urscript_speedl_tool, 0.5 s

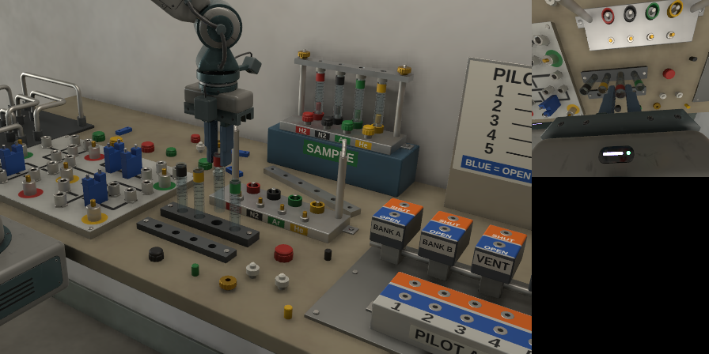R -70 378 944, 1 100 1, 84 0 -54, 18. Base. Camera 1369, 1 40 92, 100 -3 0

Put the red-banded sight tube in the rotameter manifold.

speedl(in_tool([0.184, -0.021, -0.048, 0.00, 0.00, 0.00]), a=5)
rq_move(229)
set_base([0.000, 0.000, 0.000])
